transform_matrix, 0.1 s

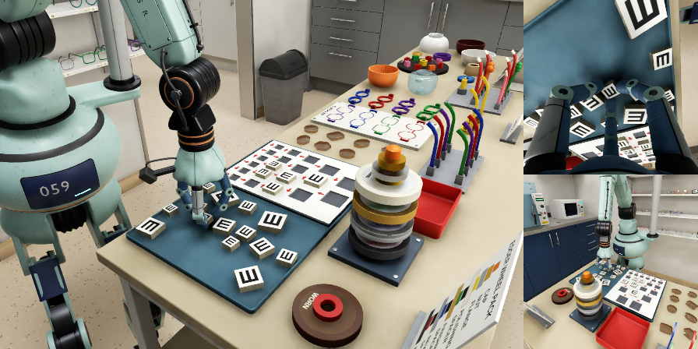R 345 192 25, 0 0 -100, -81 59 0, 22, tips 0 -20 146, 15 9 146, -16 10 146. Base. Camera 905 -59 485, -70 48 -52, 57 82 -2
matrix: -0.592 -0.806 -0.004 0.345 -0.806 0.592 0.000 0.192 0.002 0.003 -1.000 0.025; gripper: 0.022; thumb: 0.000 -0.020 0.146; index: 0.015 0.009 0.146; middle: -0.016 0.010 0.146
base: 0.000 0.000 0.000

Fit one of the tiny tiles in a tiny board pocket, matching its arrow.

matrix: -0.592 -0.806 -0.004 0.344 -0.806 0.592 0.000 0.193 0.002 0.004 -1.000 0.039; gripper: 0.007; thumb: 0.000 -0.016 0.144; index: 0.010 0.006 0.143; middle: -0.010 0.005 0.143
